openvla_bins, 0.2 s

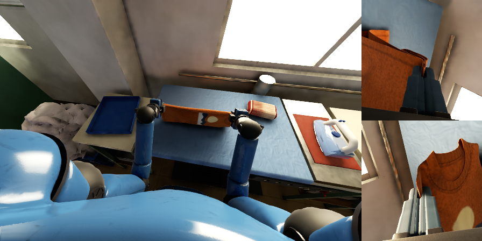R 297 -38 674, 14 -33 93, -10 93 34, 4. L -115 -96 716, 14 -33 93, 10 -93 -34, 4. Base. Head 10 55. Camera 1552, 0 -57 -82

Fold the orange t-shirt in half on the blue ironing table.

126 145 131 125 128 128 0 126 145 130 125 128 128 16 128 128 128 128 128
